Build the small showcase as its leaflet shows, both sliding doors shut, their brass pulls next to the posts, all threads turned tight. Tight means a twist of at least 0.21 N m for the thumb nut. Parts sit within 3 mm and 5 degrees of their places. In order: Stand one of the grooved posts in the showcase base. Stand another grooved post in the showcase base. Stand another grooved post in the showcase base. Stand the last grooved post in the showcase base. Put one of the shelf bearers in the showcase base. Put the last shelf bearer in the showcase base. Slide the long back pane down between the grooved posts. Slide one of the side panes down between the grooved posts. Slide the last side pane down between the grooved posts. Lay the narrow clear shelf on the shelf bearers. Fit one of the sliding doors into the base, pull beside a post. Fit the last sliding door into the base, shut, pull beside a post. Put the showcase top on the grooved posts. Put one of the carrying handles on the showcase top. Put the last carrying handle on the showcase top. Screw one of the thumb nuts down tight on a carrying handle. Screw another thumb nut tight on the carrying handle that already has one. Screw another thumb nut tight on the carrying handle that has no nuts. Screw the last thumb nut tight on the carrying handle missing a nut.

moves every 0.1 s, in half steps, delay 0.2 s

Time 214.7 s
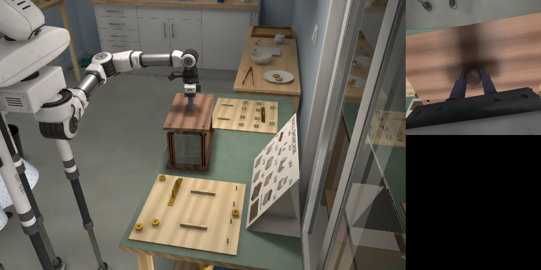C533 R486687585500600500503500600031e396635591

R500516500
R500512500502500500500
R500506500
hold
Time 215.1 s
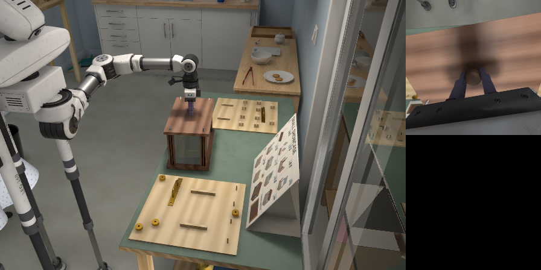C533 R486692585500600500503500600031e396637591

hold
R500496500500500500500
hold
hold
hold
R500500500500500500515
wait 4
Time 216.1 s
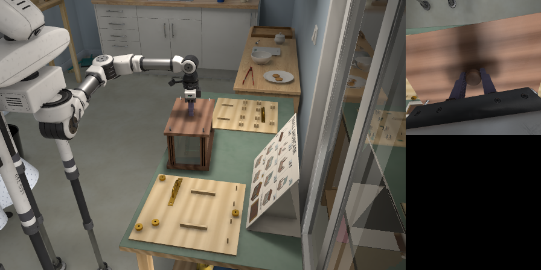C533 R486692585500600500503500600031e396637591

hold
hold
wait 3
R500486500
R500470498
